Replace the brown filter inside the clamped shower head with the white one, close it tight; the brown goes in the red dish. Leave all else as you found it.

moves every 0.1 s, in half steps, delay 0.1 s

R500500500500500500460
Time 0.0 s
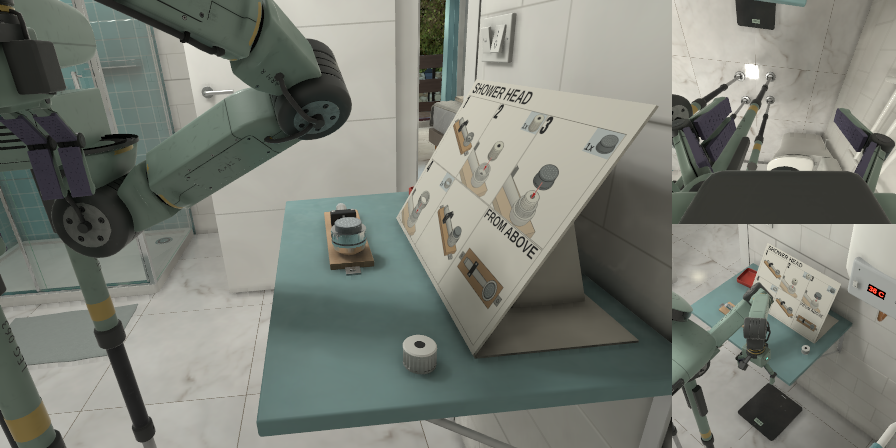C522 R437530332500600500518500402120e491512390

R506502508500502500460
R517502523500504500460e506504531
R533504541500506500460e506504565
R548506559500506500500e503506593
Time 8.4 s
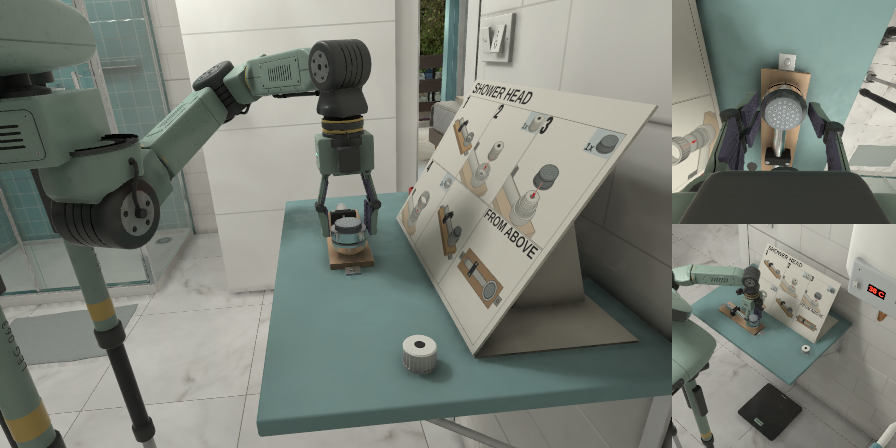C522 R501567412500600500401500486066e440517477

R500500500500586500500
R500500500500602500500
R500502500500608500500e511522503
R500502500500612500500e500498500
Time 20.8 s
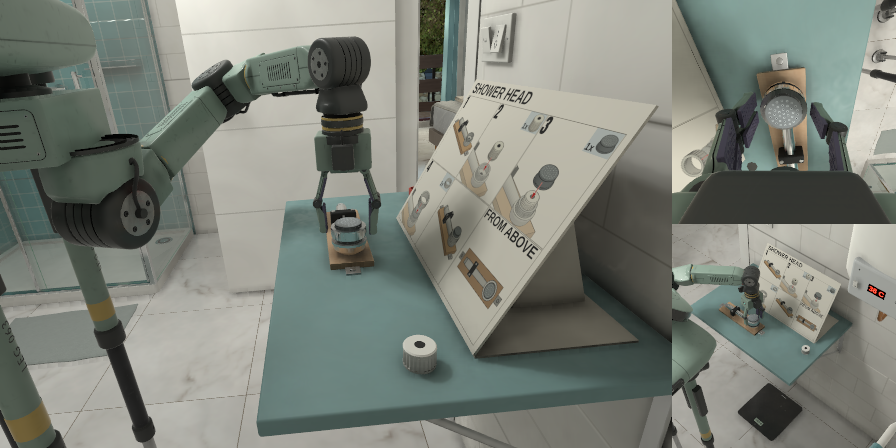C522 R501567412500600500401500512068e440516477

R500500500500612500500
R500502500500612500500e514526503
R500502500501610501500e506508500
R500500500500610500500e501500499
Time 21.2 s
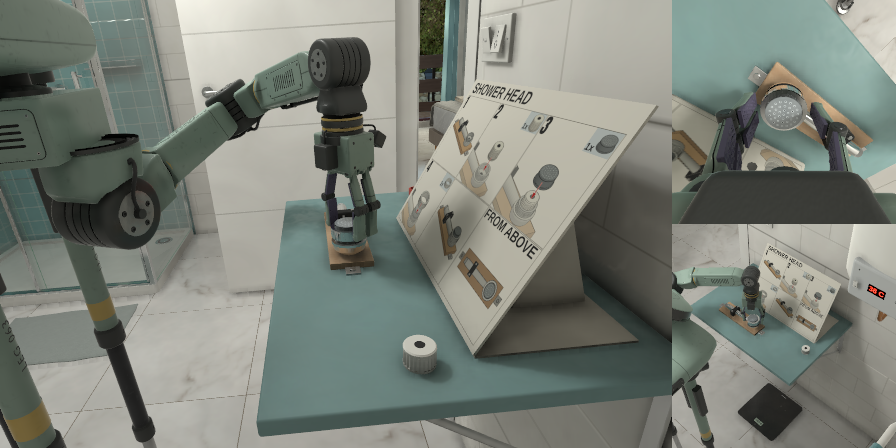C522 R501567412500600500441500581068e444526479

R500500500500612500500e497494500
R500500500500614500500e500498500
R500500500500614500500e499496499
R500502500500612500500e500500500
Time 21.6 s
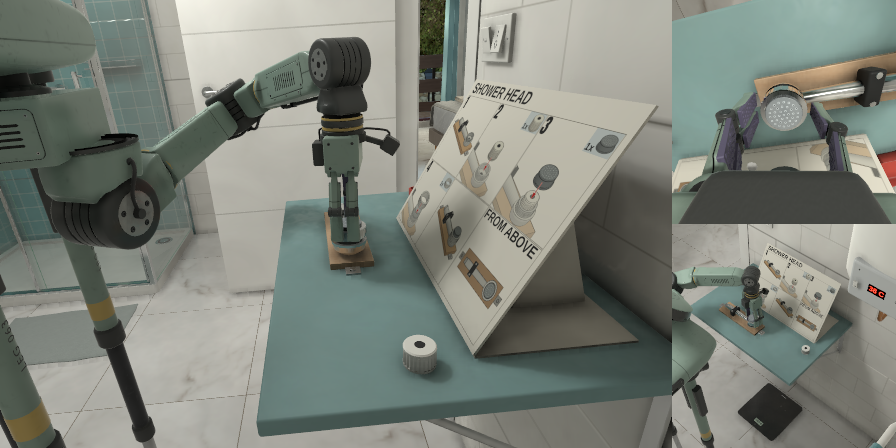C522 R501567412500600500521500598068e445526479

R500500500500610500500e499500501
R500500500500612500500e497496500
R500500500500610500500e500500500
R500500500500612500500e497496500
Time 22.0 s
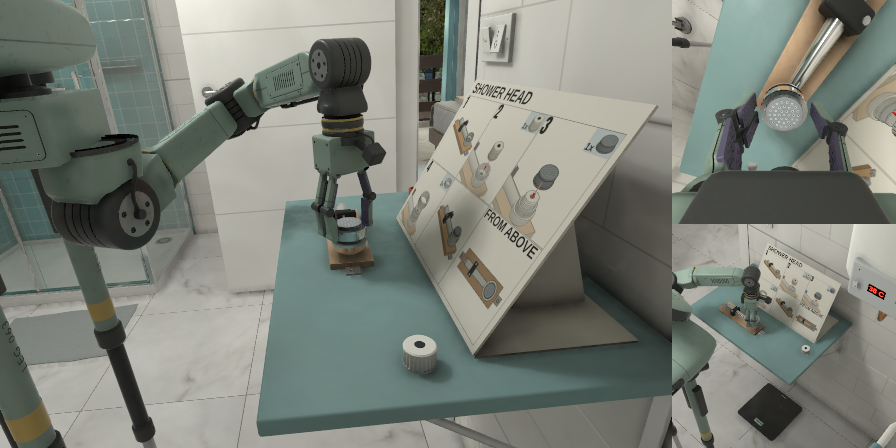C522 R501567412500600500587500550068e444525479

R500500500500612500500e499500501
R500500500500612500500e499500501
R500500500500612500500e504508501
R500502500500610500500e501506501
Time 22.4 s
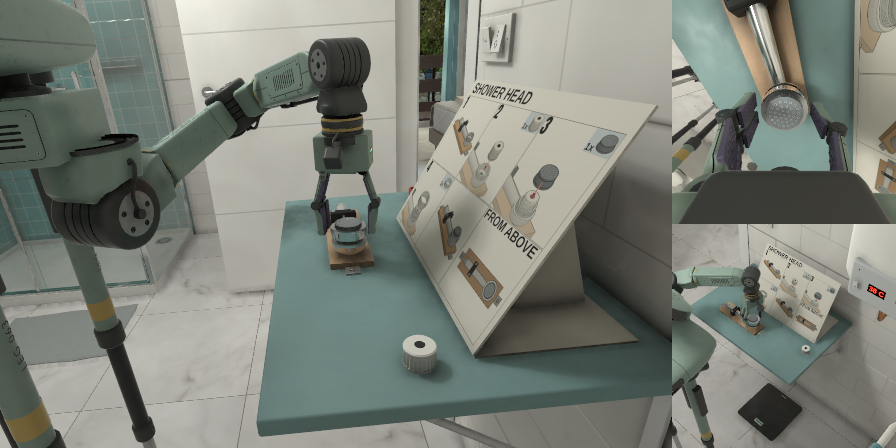C522 R501567412500600500595500470068e444525479

R500502500500612500500e497498500
R500500500500612500500e500502500
R500500500500612500500e499496499
R500500500500604500500e503504500
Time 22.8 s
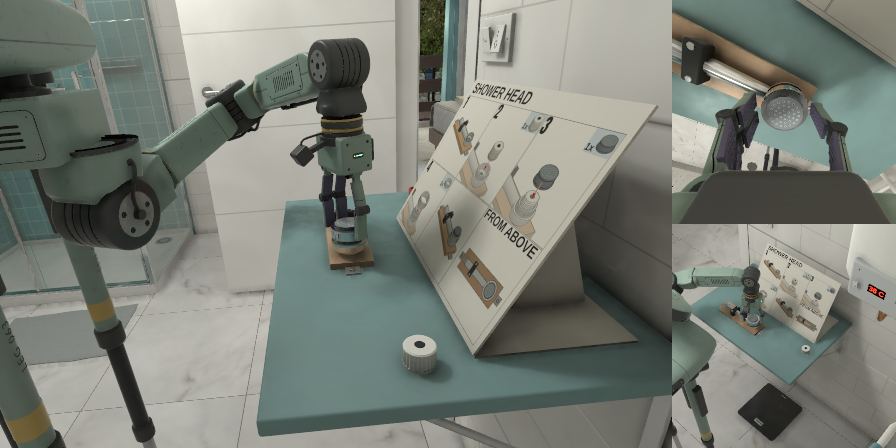C522 R501567412500600500542500409068e444526479

R500500500500566500500
hold
hold
hold
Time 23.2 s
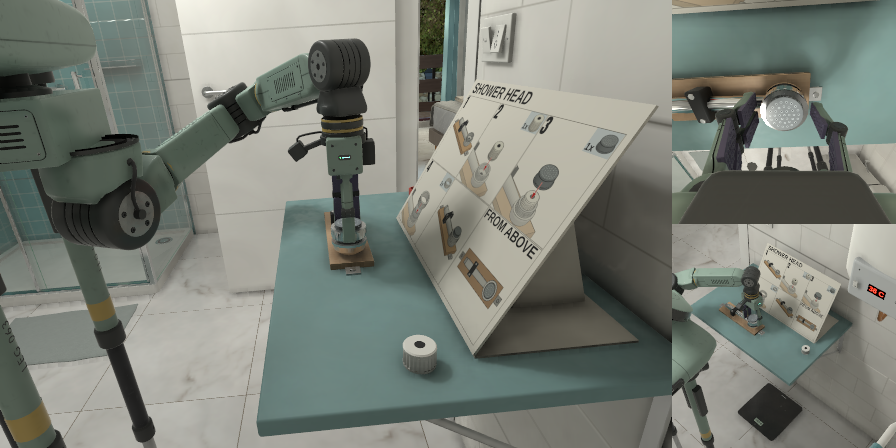C522 R501567412500600500503500400068e445527479

R500500500500494500460
R500500500500484500460
R500500500500462500460
R500500500500440500460
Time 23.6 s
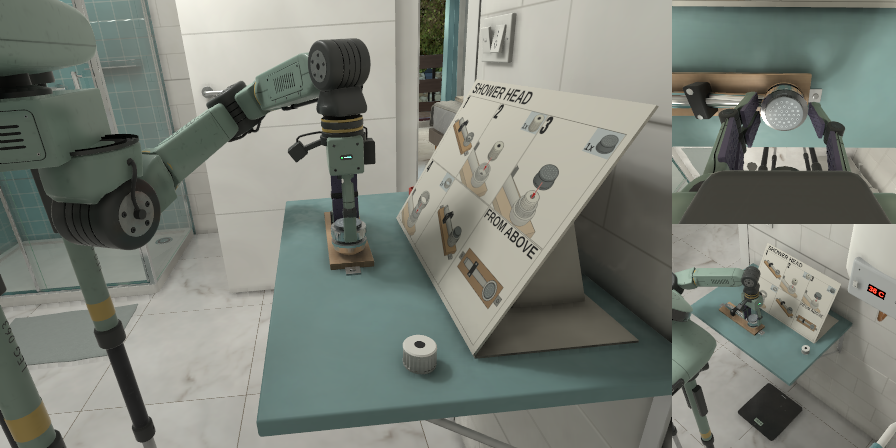C522 R501567412500600500512500401060e445527479

R499498501500416500460e479458493
R499498501500398500490
R499498501500390500490e489472492
R499498501500388500490e493484496
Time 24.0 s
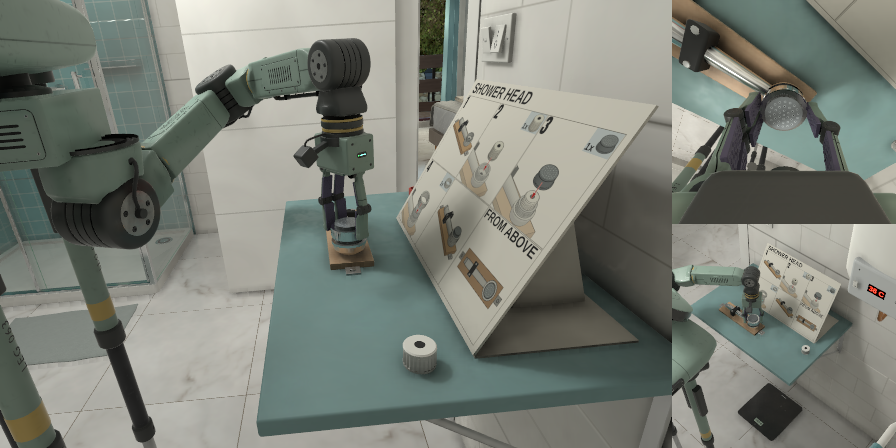C522 R501567411500600500571500429056e441519478

R499498501500390500500e497492497
R499498501500390500500e500500500
R499498501500386500500e501502499
R499496501500386500500e504504499
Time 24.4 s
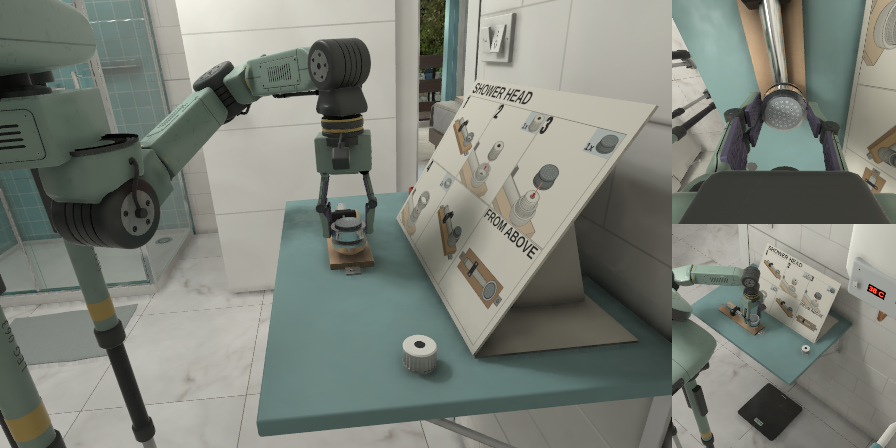C522 R501567412500600500600500505056e440517477

R499496501500390500500e501504501
R499496501500386500500e496494499
R499496501500386500500e499498499
R499496501500388500500e499496499
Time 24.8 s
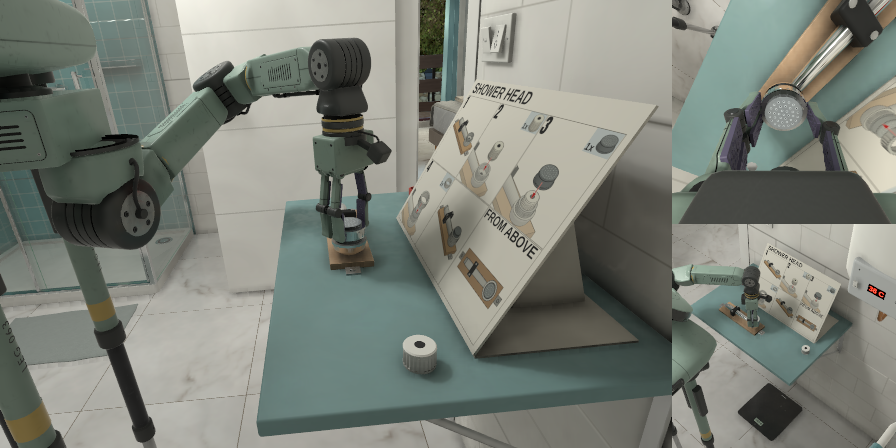C522 R501567412500600500563500577056e440517477

R499496501500390500500e500498500
R499496501500388500500e503506503
R499496501500386500500e500500500
R500494500500390500500e499496499
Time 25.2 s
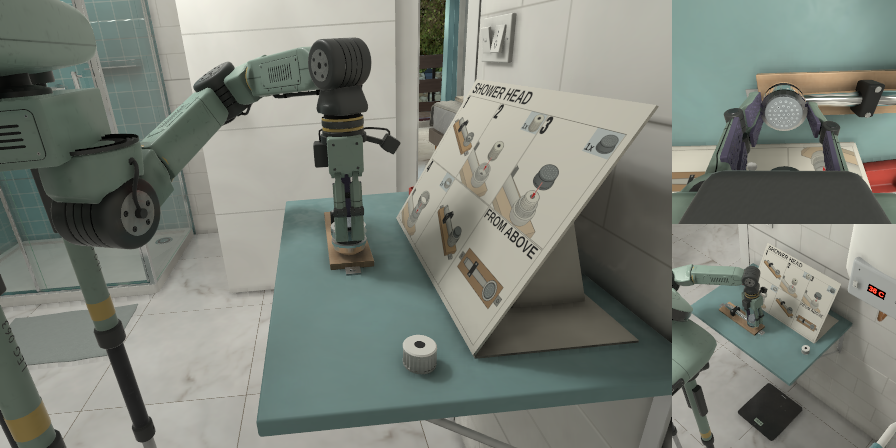C522 R501567412500600500485500599056e440517477

R500494500500388500500e500500500
R500494500500388500500e496494499
R500494500500388500500e497496500
R500494500500386500500e503506503
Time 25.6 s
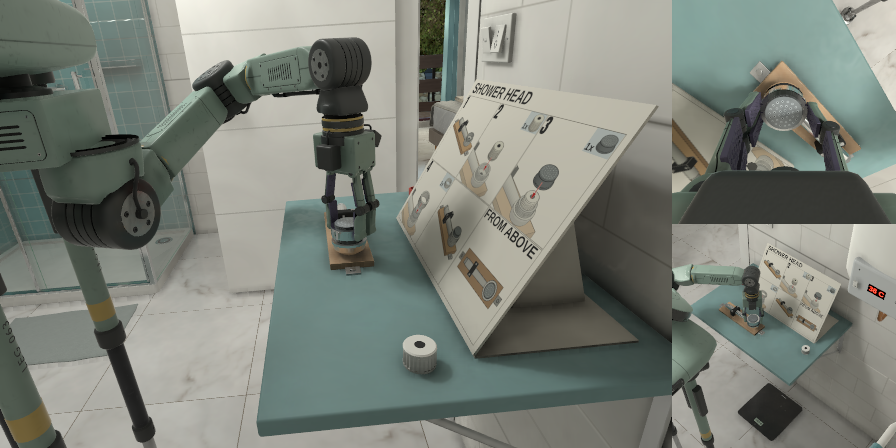C522 R501567412500600500417500556056e440516477

R500494500500388500500e500498500
R500494500500396500500
R500498500500434500500
R499500499500476500500
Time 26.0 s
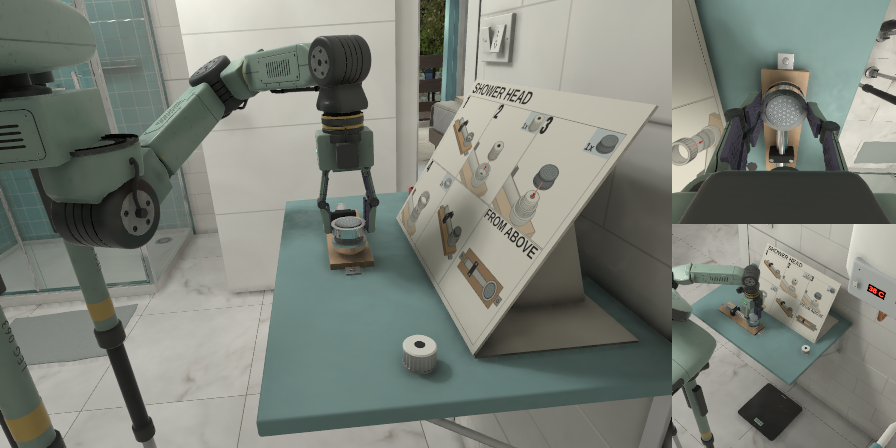C522 R501566412500600500402500482056e439514476

hold
hold
R500484500
R499468499
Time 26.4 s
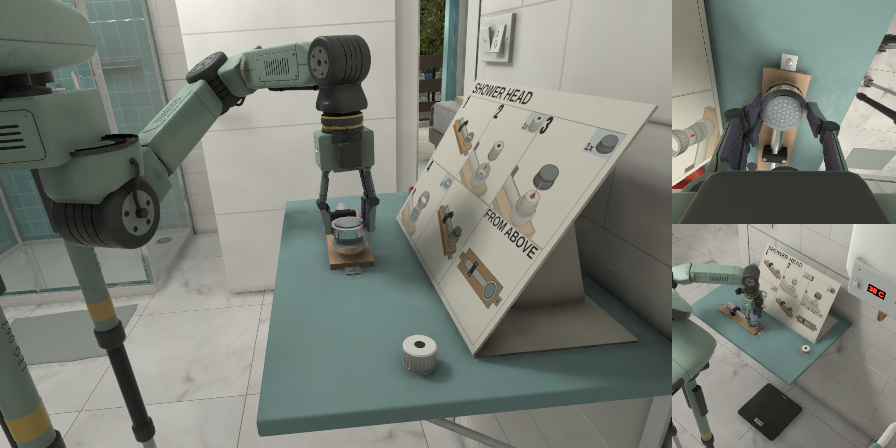C522 R501566412500600500403500478056e438512476

R493458490500504500500e503490494
R484460476500510500500
R470476448500516500500
R454494424501520501500
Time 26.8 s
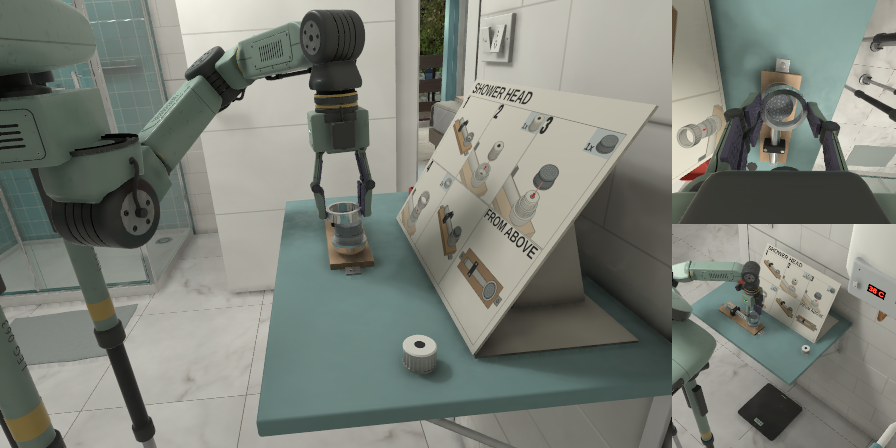C522 R499557408500600500402500482056e438510475

R450518420501524501500e544512487
R457540432499526501500e557542497
R470560451497528500500e550548501
R483566472499526501500
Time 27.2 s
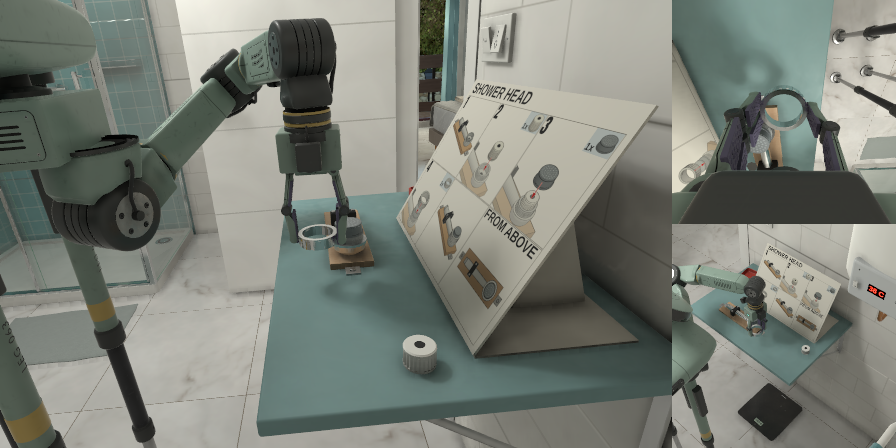C522 R489563392500600501400500501056e447512472

R491560486499524501500
R499546496499520499500
R500532500499514499500
R499524501500508500500
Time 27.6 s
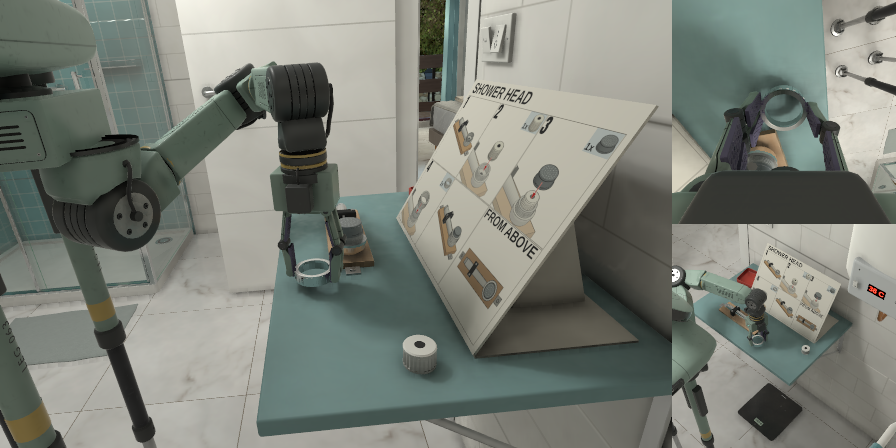C522 R488575389500600500402500517056e452519472

R500518500
R500512500
R500506500
hold
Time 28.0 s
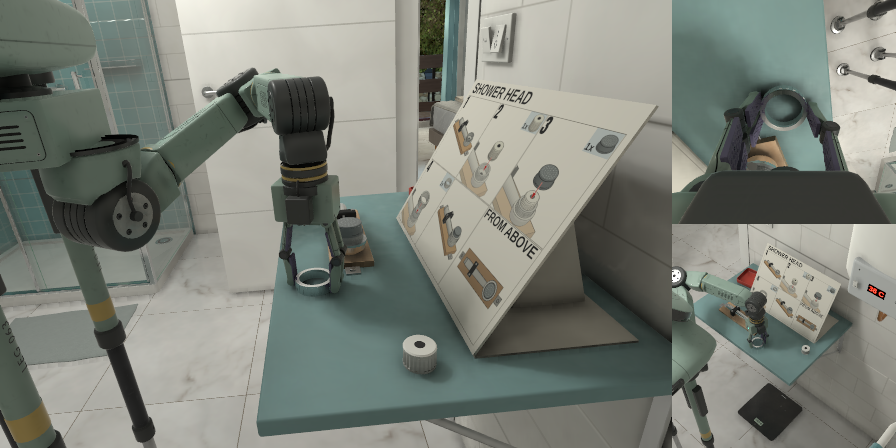C522 R488578389500600500402500520056e453521473

hold
R500502500500500500512
hold
hold
hold
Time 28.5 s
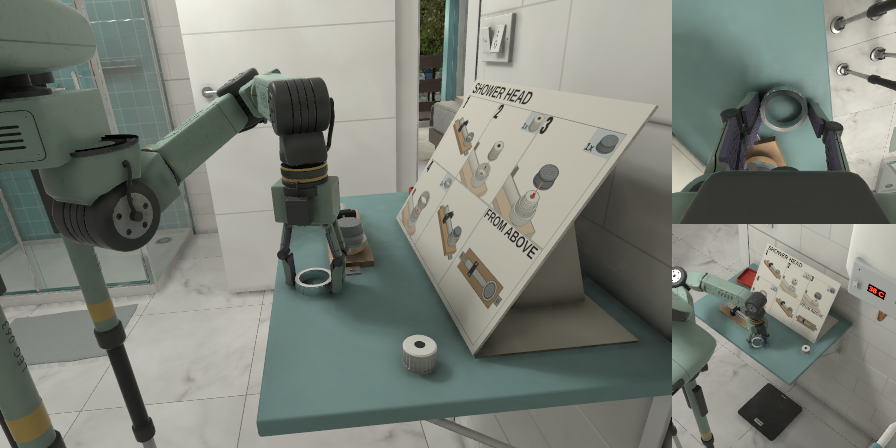C522 R488578389500600500402500520065e453521473

hold
hold
R500490500
R500474500
R503450506e493488499
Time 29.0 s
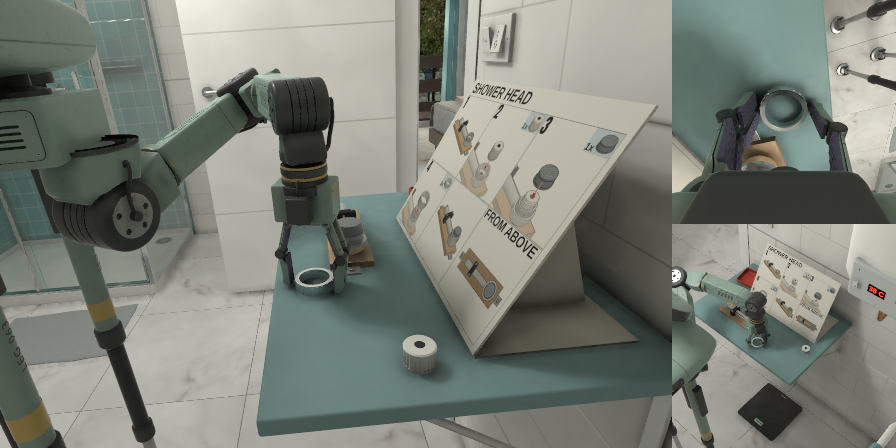C522 R488578389500600500402500520068e453520473

R506426511e489480497
R517424528e483484503
R534438554e476498513
R546462573e473512519
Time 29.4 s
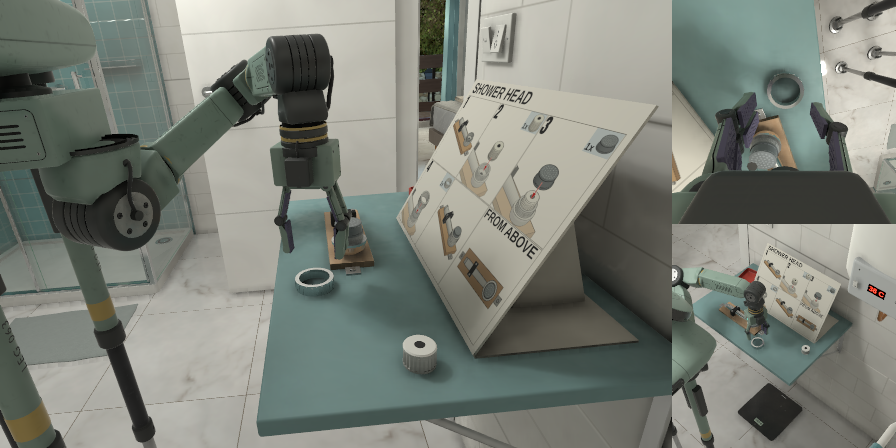C522 R489564392500600500402500520068e450517473

R549486579e476522521
R543504568
R531516551
R519522530
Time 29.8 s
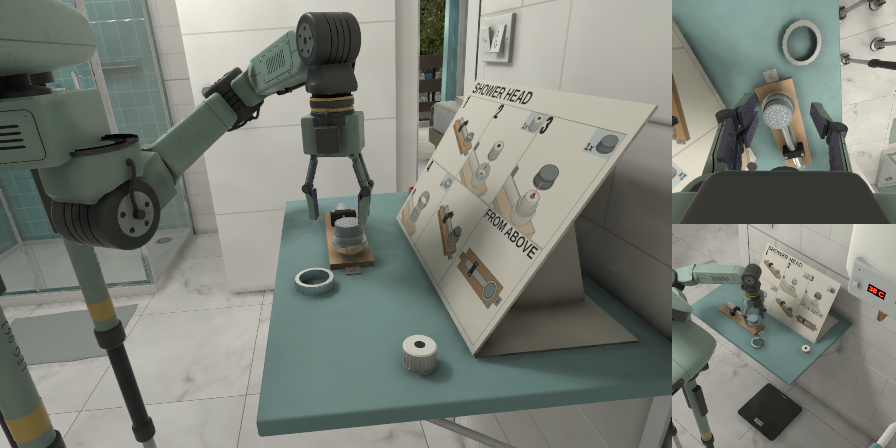C522 R499559408500600499402500520068e445521477

R507524513
R503522503
R500518500
R500512500
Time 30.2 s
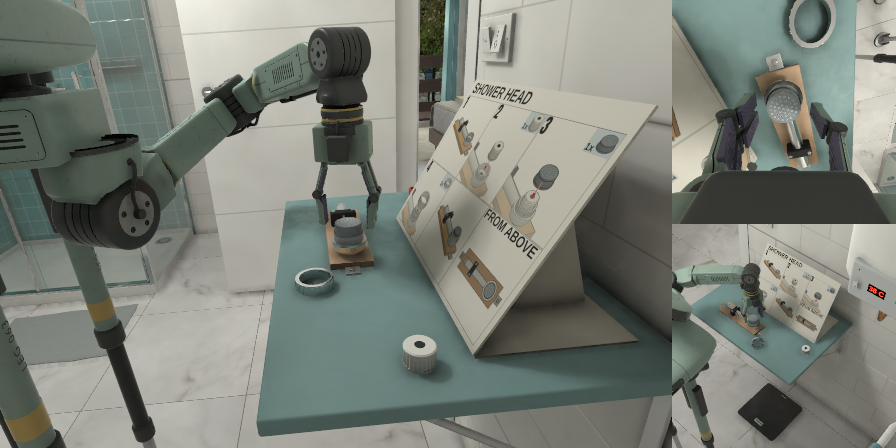C522 R501564412500600500402500520068e444524478

hold
hold
hold
R500500500500500500460
R500500500500500500460
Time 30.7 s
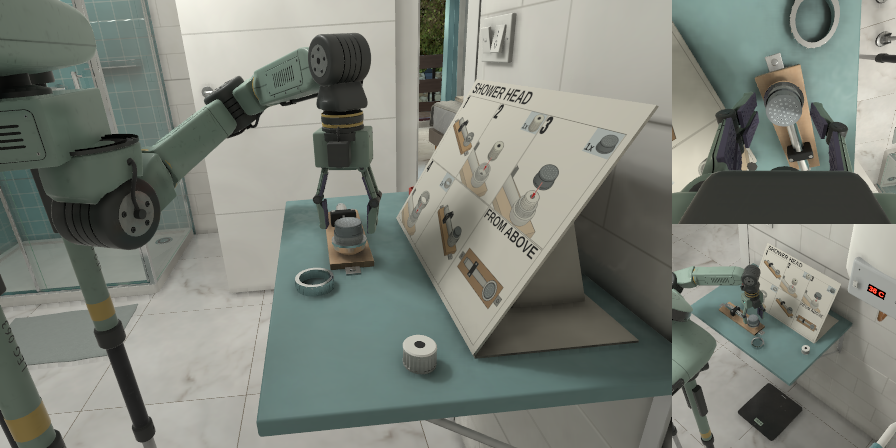C522 R501565412500600500402500520068e444524479

R500500500500500500460
R500500500500500500460
R500500500500500500460
R500500500500500500460
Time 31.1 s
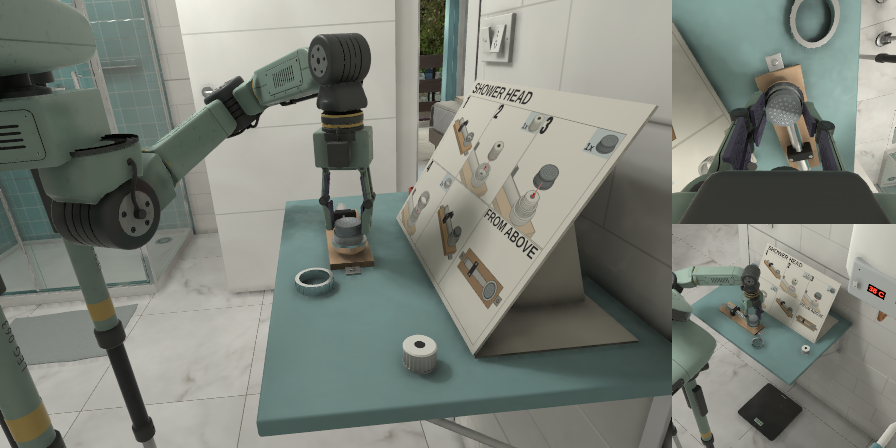C522 R501565412500600500402500520044e444524479

R500500500500500500490
R500500500500500500490
R500492500500500500490
R500476500
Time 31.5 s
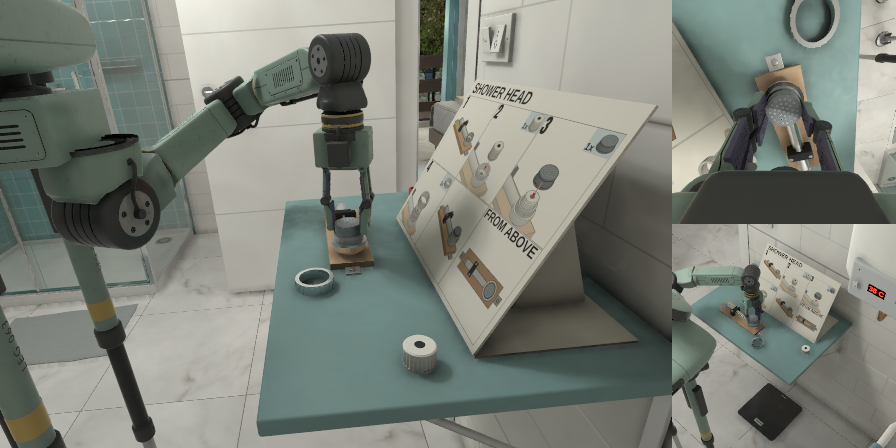C522 R501565412500600500402500520043e444524479

R504464493500498500500
R513458482500494500500
R528464460500490500500
R545480435500486500500e563470453
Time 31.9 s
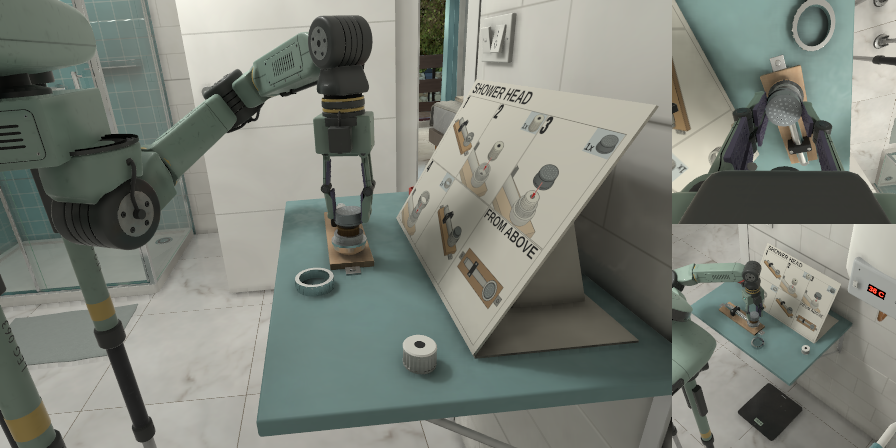C522 R503559410500600500402500518043e446520476

R550508423500484500500e570480449
R546536430500484500500e562494457
R534556452499484499500e542508474
R521566470500482497500e527518490
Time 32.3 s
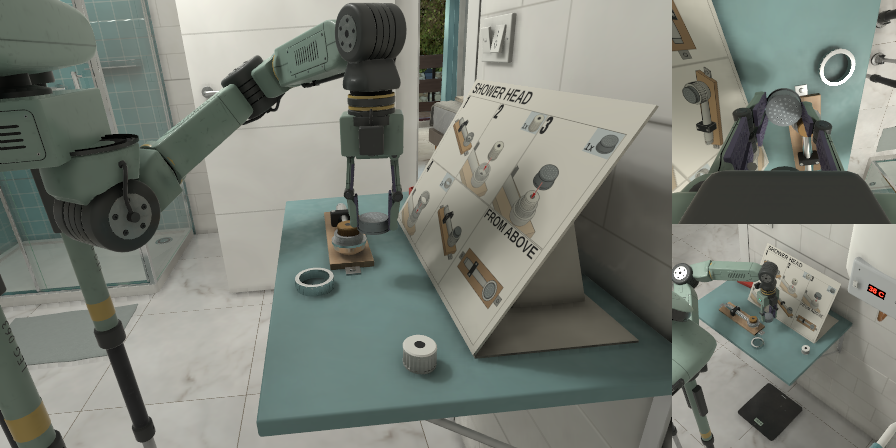C522 R512559396499600501400499507043e459515466

R510562487500484497500e511518500
R503552494499486499500e504516504
R501538499499488499500
R500528500
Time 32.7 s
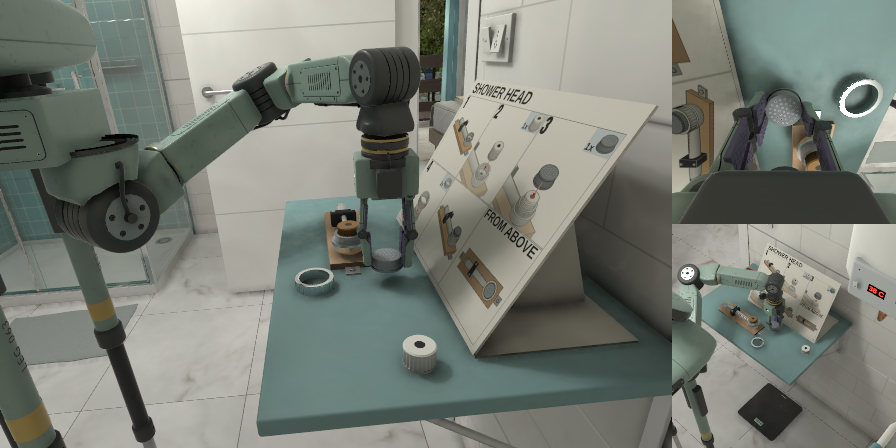C522 R515572391500600500400500495043e463519465

R500520500500498500500
R500514500
R500510500
hold
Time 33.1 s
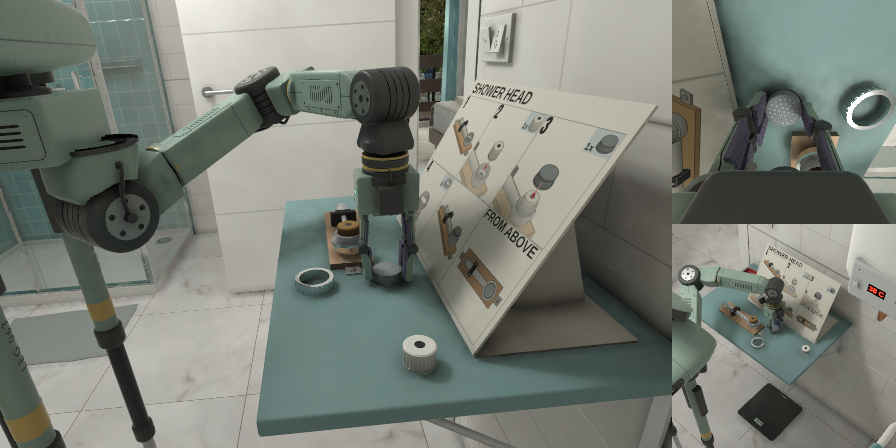C522 R515577391500600500400500492043e464520465

hold
R500502500500500500512
hold
hold
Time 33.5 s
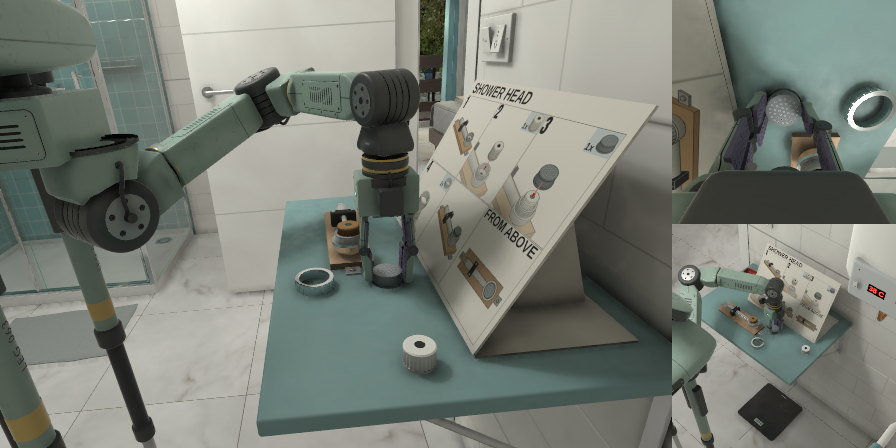C522 R515578391500600500400500492044e464520465

hold
R500496500
R500482500
R499464501
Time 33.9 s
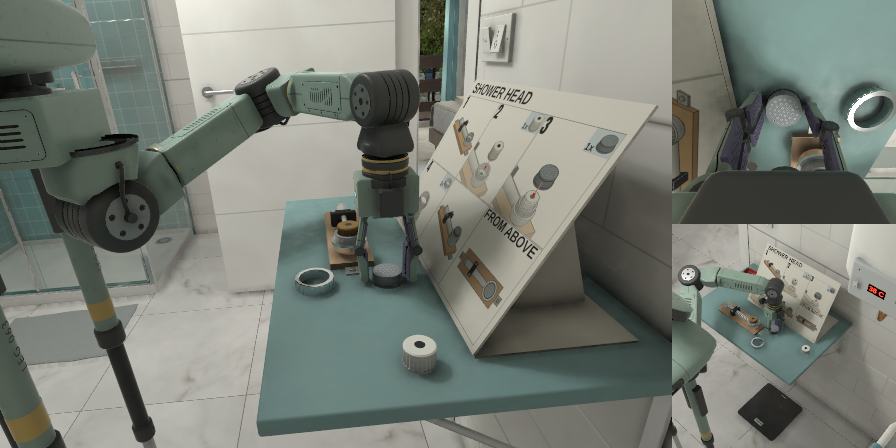C522 R515577391500600500400500492055e464520465

R496442507
R489426517
R472434540e459484521
R458454562
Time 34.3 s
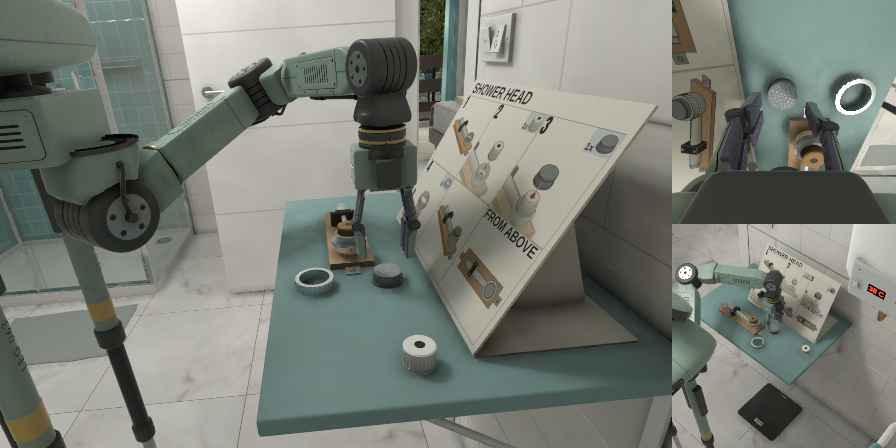C522 R514566393500600500400500492055e461515465

R454480570
R454498567
R464510551
R476516535
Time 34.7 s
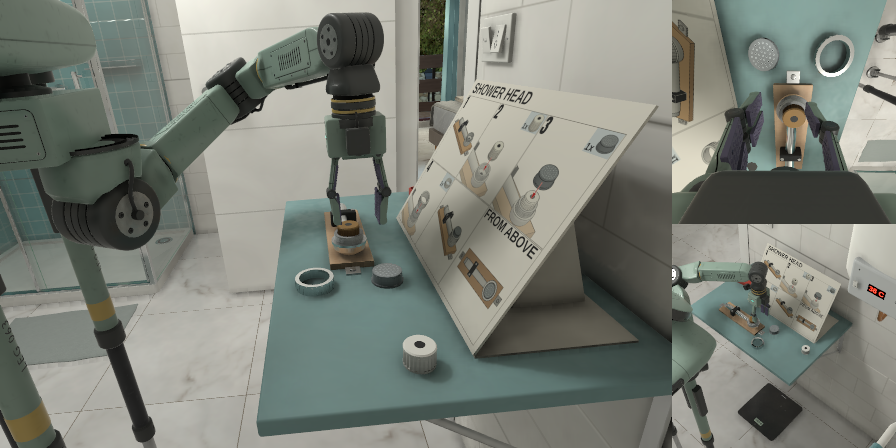C522 R505560407501600500400501492055e447516474

R487522518
R496524507
R500520500
R501514499
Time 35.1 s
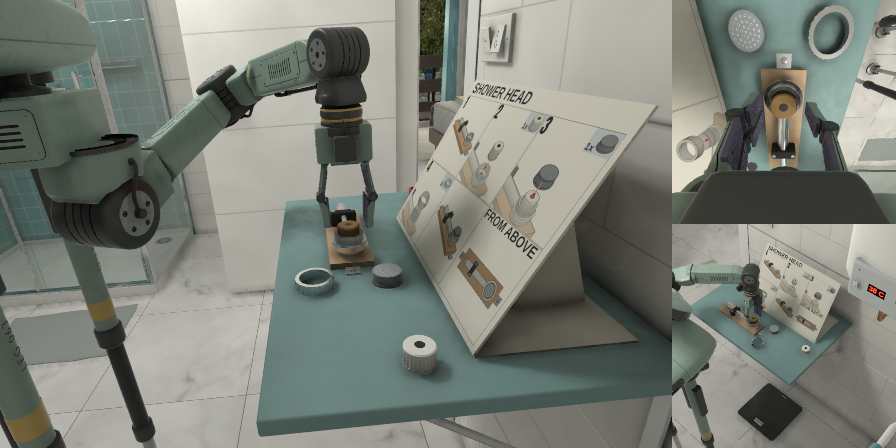C522 R501564412500600500400500492055e442519478

hold
R500502500
hold
hold
R500500500500500500460
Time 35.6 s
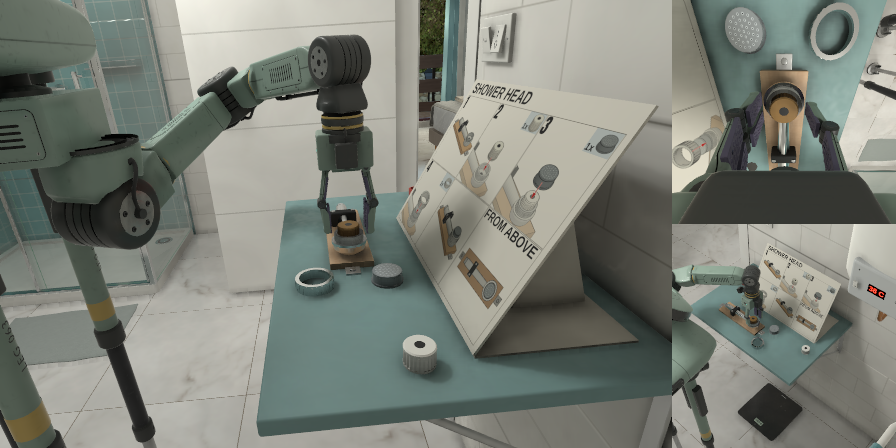C522 R501566412500600500400500492055e442520478

R500500500500500500460
R500500500500500500460
R500500500500500500460
R500500500500500500460
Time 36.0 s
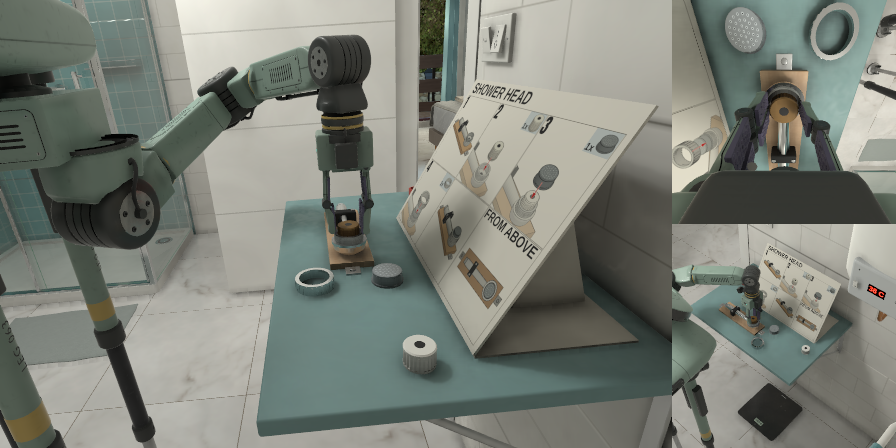C522 R501566412500600500400500492036e442520478

hold
hold
hold
R500498500
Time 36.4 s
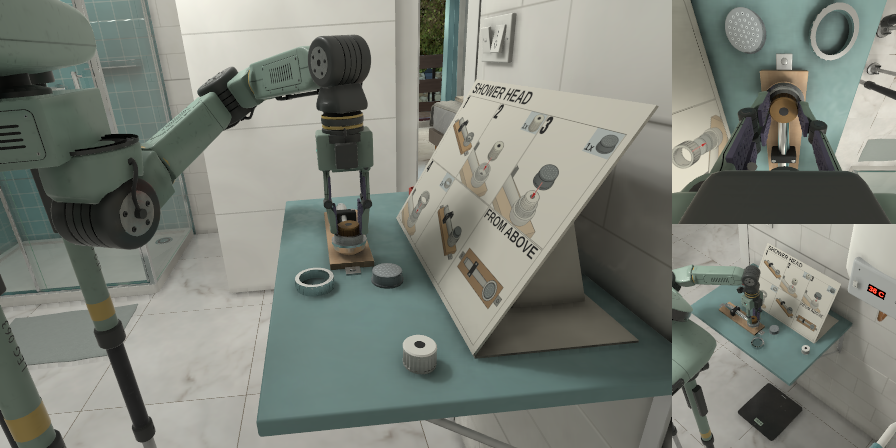C522 R501566412500600500400500492035e442520478

R500484500e501498499
R500468503e500494497
R504462521
R509464545500502500500
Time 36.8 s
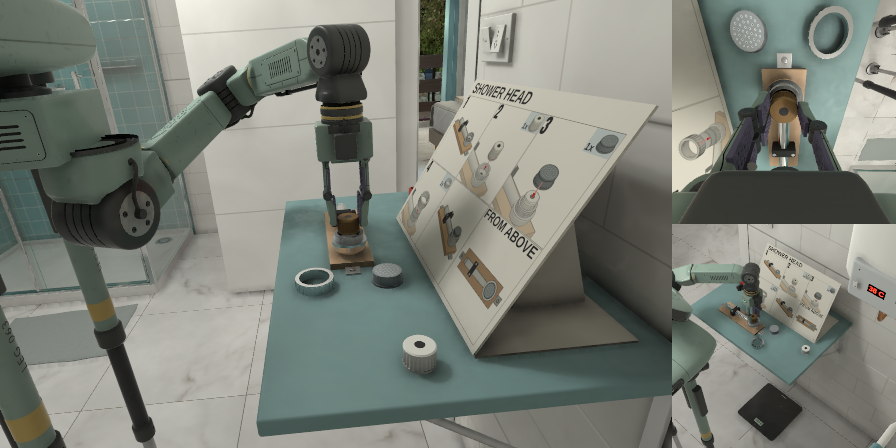C522 R501561412500600500400500492034e442519478

R515474573
R519486597500504500500
R520496607
R522500606501504501500e460498512
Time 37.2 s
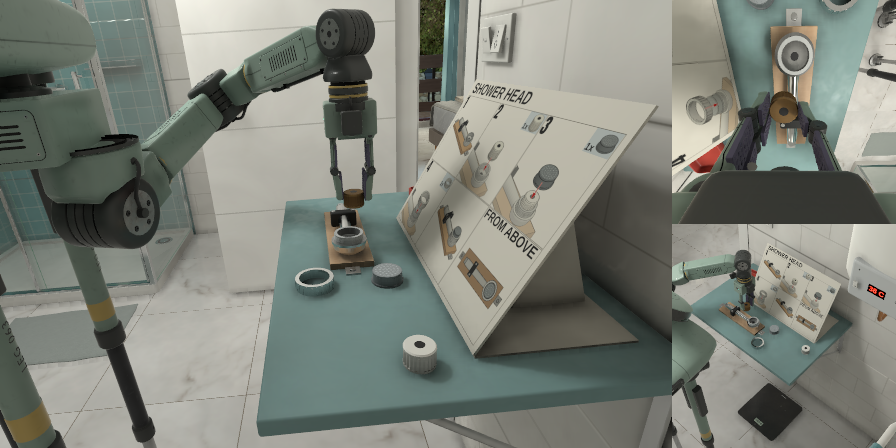C522 R505557429500600499400500494034e436521480

R527500606503504500500e470490504
R539498603501506499500
R554500593501506499500
R568502584
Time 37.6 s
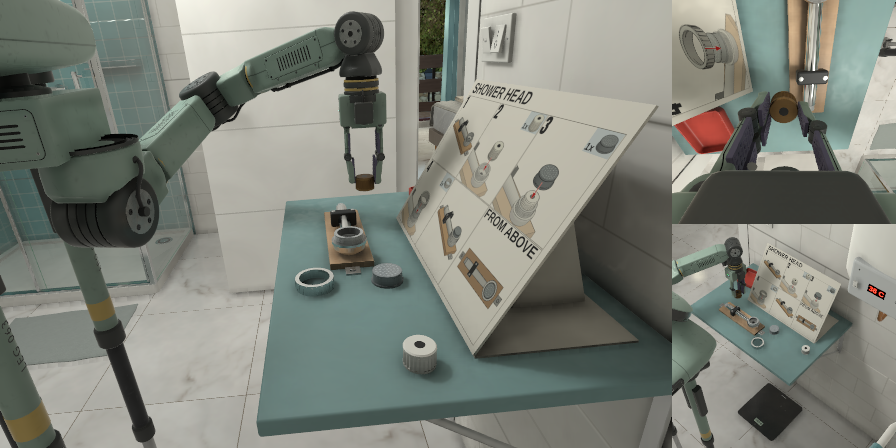C522 R512556452500600499400499498034e431521482

R582502570504504499500
R591500559503506497500
R598500549503506497500
R602502542503504497500
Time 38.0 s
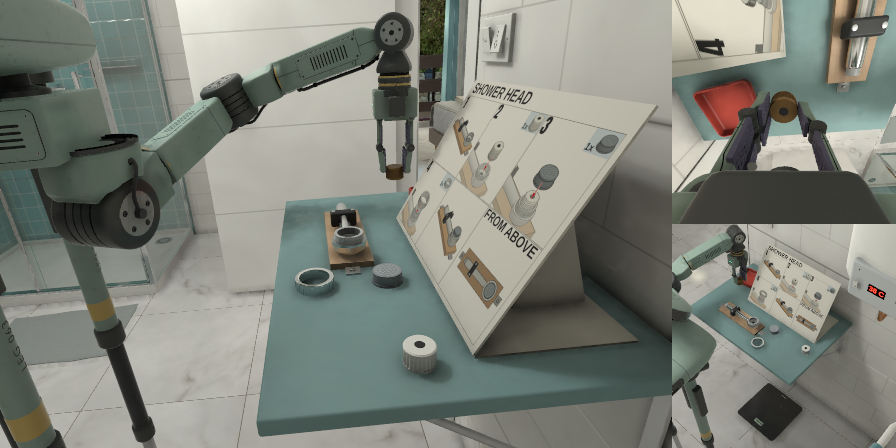C522 R529557466499600499400499501034e442522479

R599508536503504497500
R589516532503504497500
R569526526503504497500
R551532520
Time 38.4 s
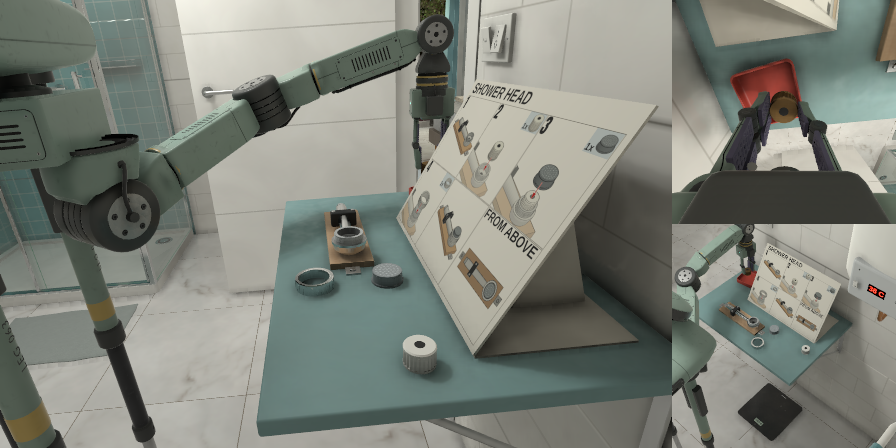C522 R549559474499600499400499504034e461524469

R528532508501502499500
R513526501501502499500
R504516499
hold
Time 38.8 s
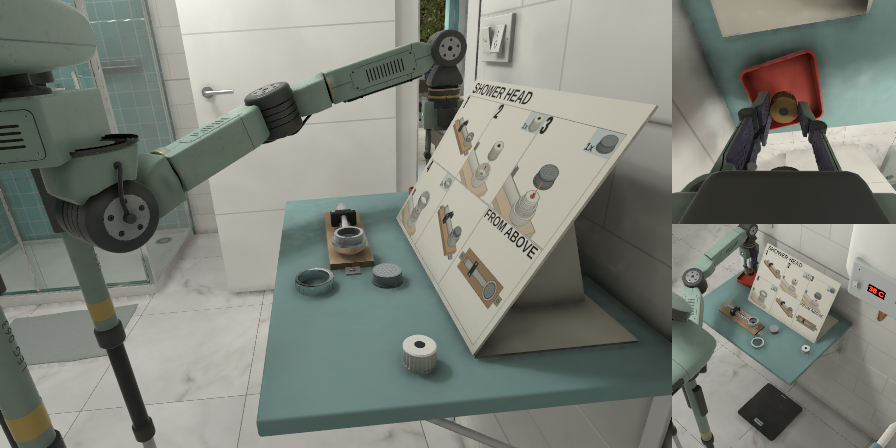C522 R554565476500600500400500506034e467527465

hold
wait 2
R500510500
R500522500
R500528500
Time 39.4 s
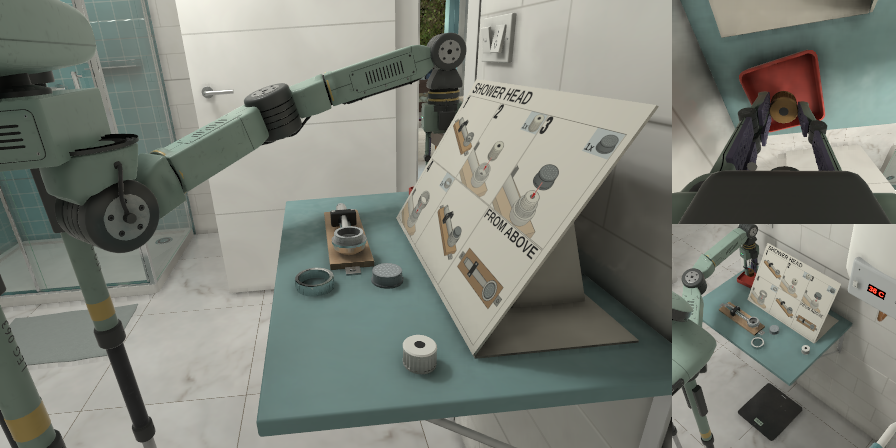C522 R554567476500600500400500506034e467528466

R500526500
R500522500
R500518500
R500512500
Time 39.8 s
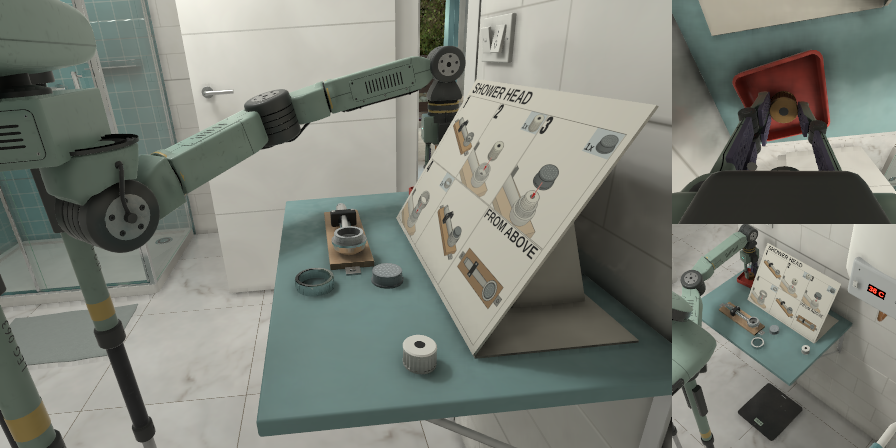C522 R554572476500600500400500505034e466530468

R500510500
hold
hold
hold
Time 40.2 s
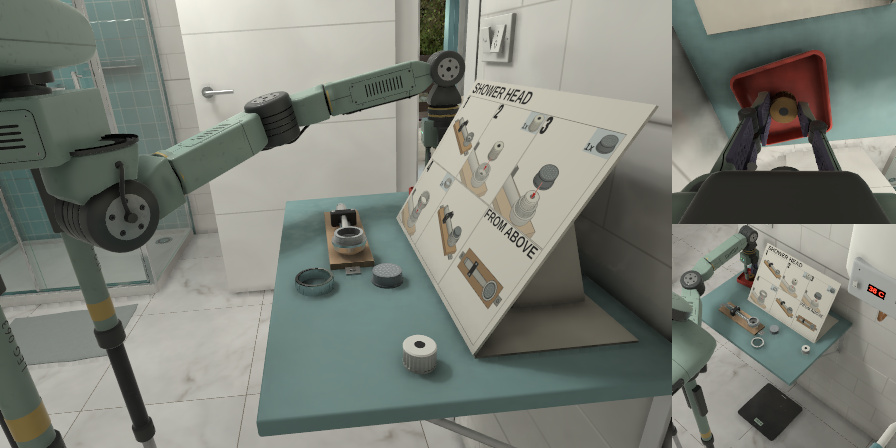C522 R554574476500600500400500505034e466531468

R500500500500500500519
hold
hold
hold
hold
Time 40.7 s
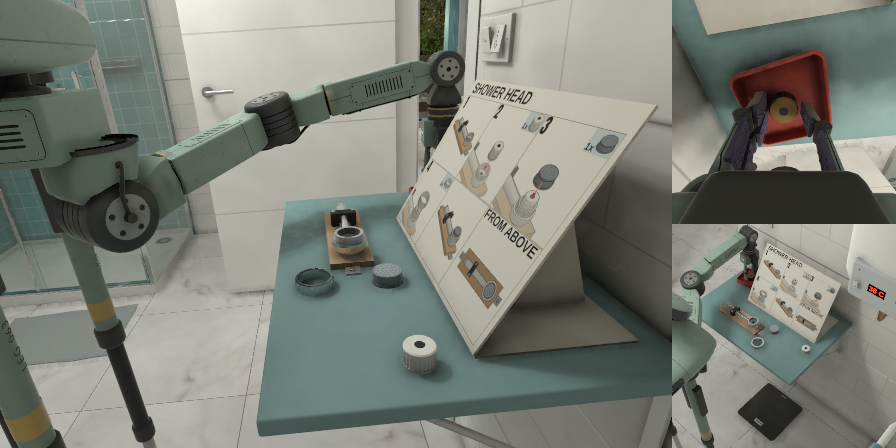C522 R554574476500600500400500505047e466531468

hold
R500492500
R500476500
R489460497
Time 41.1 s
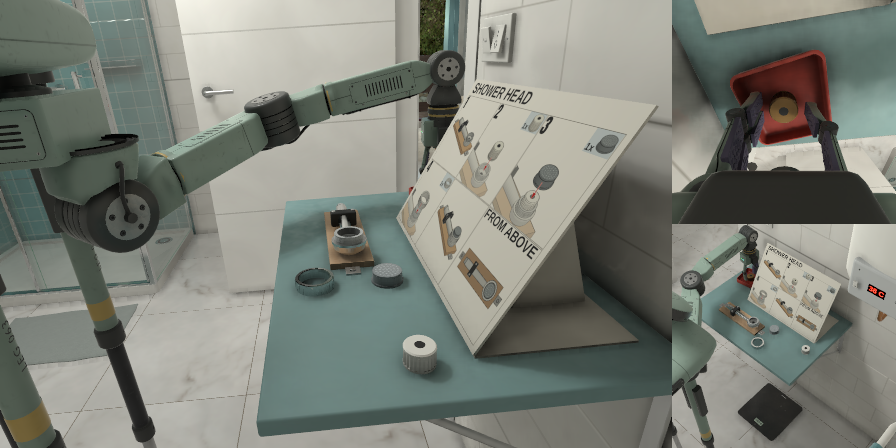C522 R554574476500600500400500505054e466531468

R469454492
R442464485
R415478475500502500500e418494551
R399492471
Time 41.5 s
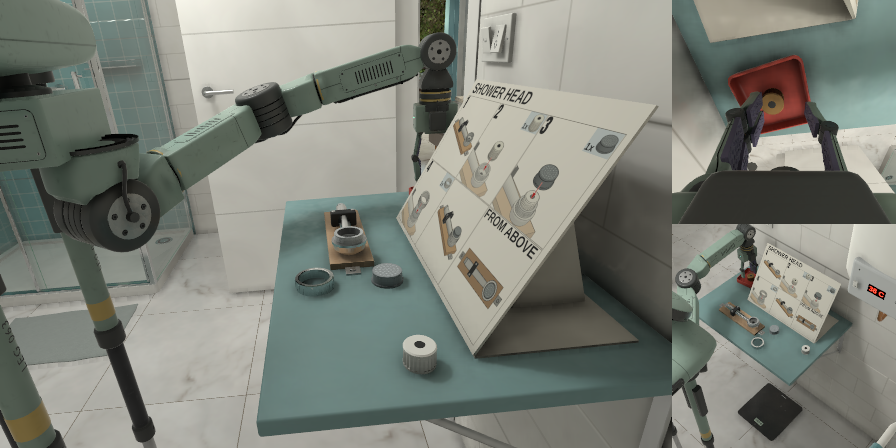C522 R547565474500600500400500505054e459527471

R395498469
R394500468
R395500467497502503500e407484526
R409500455e418470512
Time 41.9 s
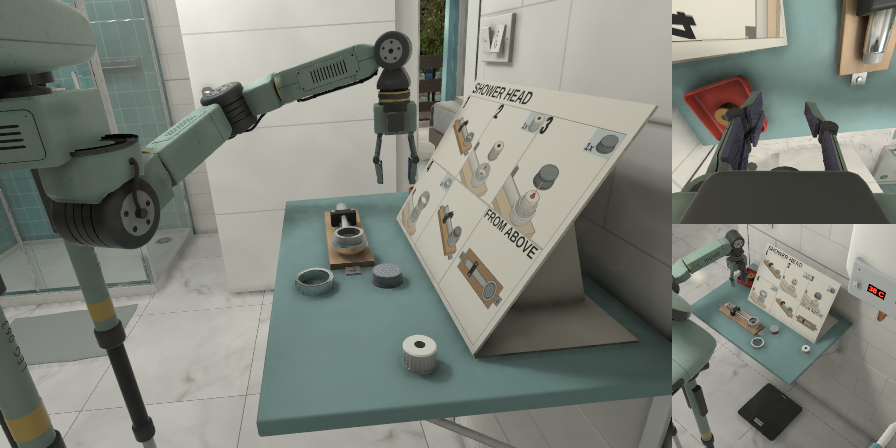C522 R525564468501600501400501506054e438526482

R432500432
R456502411
R477502398499502501500
R488500390499502501500e531486489
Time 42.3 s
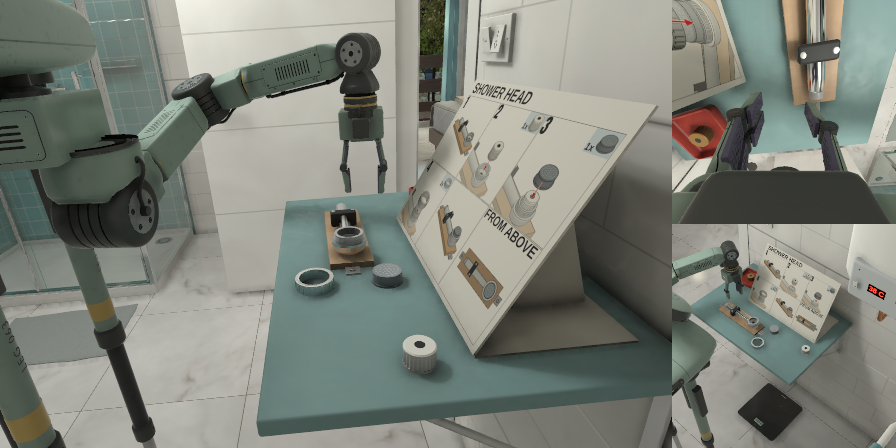C522 R510564454501600501400501507054e426521483

R498498385e552496487
R504500385499502501500e561494481
R508502387e566486473
R509500391
